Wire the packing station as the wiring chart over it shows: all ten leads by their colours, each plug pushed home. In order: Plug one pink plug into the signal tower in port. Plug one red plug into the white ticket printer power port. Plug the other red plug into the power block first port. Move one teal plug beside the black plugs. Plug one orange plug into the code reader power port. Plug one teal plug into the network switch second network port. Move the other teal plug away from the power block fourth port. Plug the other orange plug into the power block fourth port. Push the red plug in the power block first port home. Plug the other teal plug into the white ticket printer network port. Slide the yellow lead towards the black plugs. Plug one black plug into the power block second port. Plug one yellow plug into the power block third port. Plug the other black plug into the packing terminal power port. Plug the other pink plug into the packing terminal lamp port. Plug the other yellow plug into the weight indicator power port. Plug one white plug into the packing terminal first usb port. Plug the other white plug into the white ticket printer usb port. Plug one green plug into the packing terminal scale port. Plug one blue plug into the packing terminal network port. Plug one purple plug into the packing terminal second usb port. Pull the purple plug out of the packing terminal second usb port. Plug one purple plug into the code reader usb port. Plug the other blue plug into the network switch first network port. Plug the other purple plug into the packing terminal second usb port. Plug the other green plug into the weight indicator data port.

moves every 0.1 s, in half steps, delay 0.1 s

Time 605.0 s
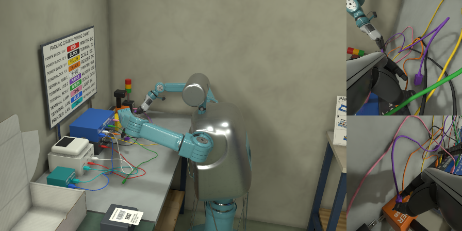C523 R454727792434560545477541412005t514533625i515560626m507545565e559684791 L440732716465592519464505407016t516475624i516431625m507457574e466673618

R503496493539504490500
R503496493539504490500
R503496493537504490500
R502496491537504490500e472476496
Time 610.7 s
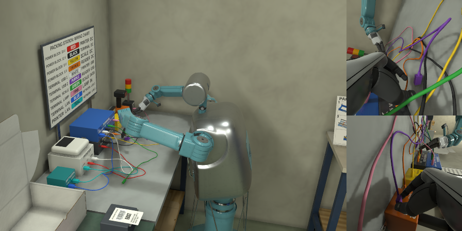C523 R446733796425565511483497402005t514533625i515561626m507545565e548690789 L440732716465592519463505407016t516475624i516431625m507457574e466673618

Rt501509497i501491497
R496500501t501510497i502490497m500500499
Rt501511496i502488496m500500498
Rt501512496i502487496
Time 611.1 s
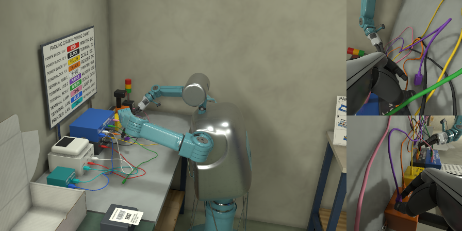C523 R445732796426566512480495402004t516534625i515561626m507545565e548690789 L440732716464592519463505407016t516475624i516431625m507457574e466673618

Rt501517494i503482494
R495502503500494500500t503529487i506471486m500500501
R491502508500486500500t505539479i508461478m500500501
R488500509500488500500m499500500
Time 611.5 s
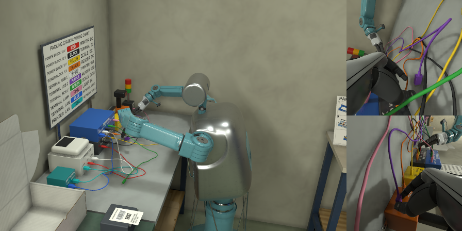C523 R445733796426566510483495402003t516535624i515560626m507545564e545691789 L440732716464592519463505407016t516475624i516431625m507457574e466673618

R487500507500492500500i508461478m500500499
R485502505500494500500
R483504506500494500500t504537480i508461477
R481502506502496502500
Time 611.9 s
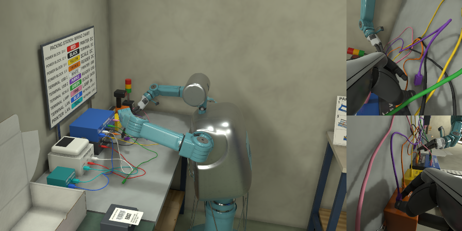C523 R444732796426567505489495401002t517536624i516560626m506545563e541691788 L440731716464592519463505407016t516475624i516431625m507457574e466673618

R481502506502496502500
R485502505
R487502505
Rt502535481
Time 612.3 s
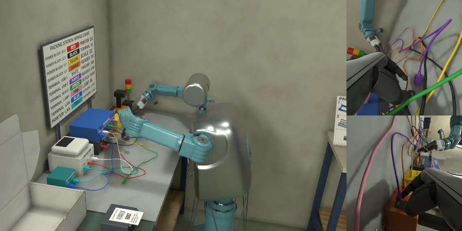C523 R443732797426567502493495400001t518537623i516561626m507545563e538692787 L440731716464592519463505407016t516475624i516431625m507457574e466673618

hold
Rt500527487i505468484 Lt499498500i499502500
R491502504t500510497i502488497 L495502505t500496499i500504499
R495502503t500499500i499500500 L495494507t501483496i502516496m500500498
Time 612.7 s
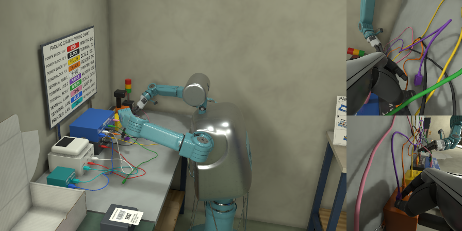C523 R443732797426567502493495400001t518537623i516561626m507545563e537692787 L440731716464592519463505407016t515475624i515431625m507457574e466673618

R498504500t500498500i499501500 L511462502t500497499i500503499m500500501
R502502500t499498500 L526426496t501488497i502512497m500500499
R506490499t500498500i500501499e509506502 L533406493t499508502i498493502m500500502
R508474498t499495500i500504499m500500502e509504504 L534410495i499493502
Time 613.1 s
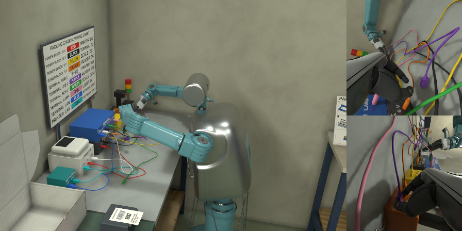C523 R442733797425567503492495400005t518534623i516564627m507545563e538692787 L442724716464592519464505407002t516465622i516440623m507457573e467668618

R510456500t498490501i500507499m500500504 L527430494
R512446497t498492501i500504500m500499504 L518454496
R510462498m500499508 L508476498
R504484499t499499500i500499500
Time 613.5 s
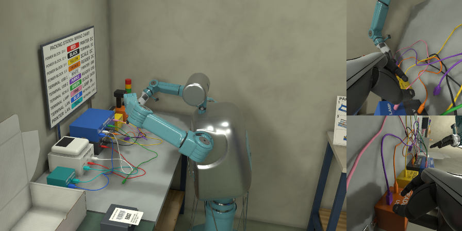C523 R445724797425567503492496400016t517526624i516570626m507544567e542691788 L448709715464592519464505407012t515472624i516434625m507457575e470658615

Rt499500500m500500502
Rm500500502
hold
hold
Rm499500501 Lt500501501i499498501
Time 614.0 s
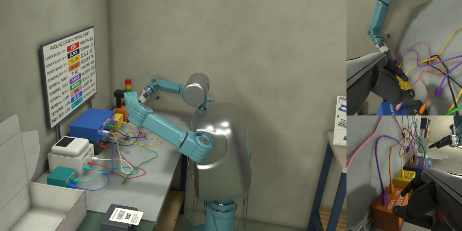C523 R445722797425567503492496400016t516525624i516569626m507543573e542690788 L448708715465592519463505407012t515473624i516434625m507457575e470657615

Lt500509502i499488502
Rm500500501 Lt500523502i499475501
Lt500533499i500470499
Lt501530497i501473497
hold
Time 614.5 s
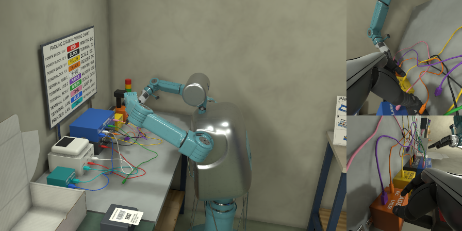C523 R445722797425567503492495400016t516525624i516569626m506543574e542690788 L448708715465592519463505407045t515493626i514410627m507457575e470657615

hold
Lt500503499
hold
L503500497t500493501i500504501
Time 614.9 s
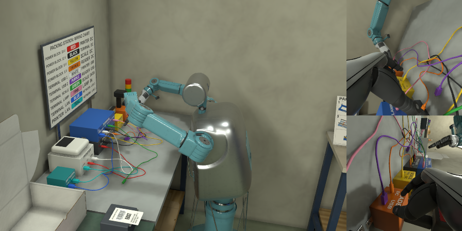C523 R445722797425567503492495400016t516525624i516569626m507543574e542690788 L448708715465592519463505407070t515512623i515396624m507457575e470657615

L514500489498506500500t500487501i500510501
L528500478498512498500t500486500i500512501
L550500458497522495500t500488495i500509499
L568500444496528493500t500489488i500508491
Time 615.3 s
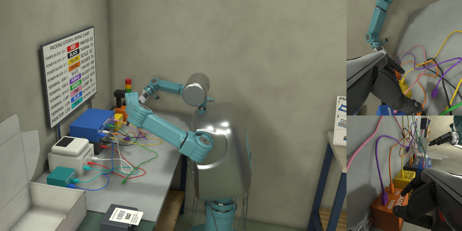C523 R445722797425567503492495400016t516525624i516569626m507543574e542690788 L453708711466592520458504409051t516498624i516408626m507457575e470657613

L574500433494534493500t500488484i500510485
L572504427494536493500t500490487i500510484
L556510418494538493500t501489493i501510490
L537518408492538493500t501490497i501510496
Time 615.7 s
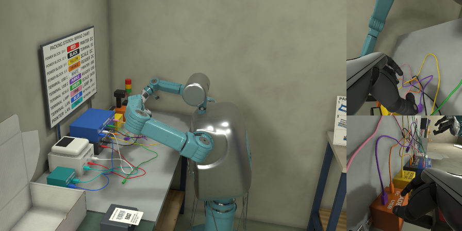C523 R445722797425567503492495400016t516525624i516569626m507543574e542690788 L468708697475594524437503422029t516484608i516422610m507457575e468658600

L519524400490538494500t500495499i501509499
L508528396490538494500t500499500
L504528393492538493500i501504500
L504530393490538494500t501500500i500502500
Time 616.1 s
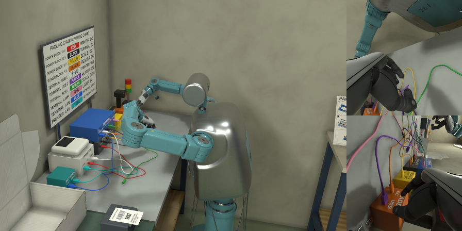C523 R445722797425567503492495400016t516525624i516569626m507543574e542690788 L472713676485596524419502442018t517477607i517432608m507457575e466666585

L504530393490538494500t500497500
L502528393489536496500t500496500
L502528393489536498500t500496498i501504498m500500499
L502530393489538498500t500498500i500500499
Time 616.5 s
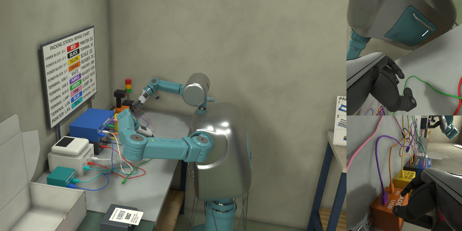C523 R445722797425567503492495400016t516525624i516569626m507543574e542690788 L473719653493597521406501465014t517474607i517433608m507457575e467674571

L501530391489538496500t500497499i500503499
L500530394489538498500t500500501i499498501e521510457
L489528400490538500500
L472526410490536500500i500498501
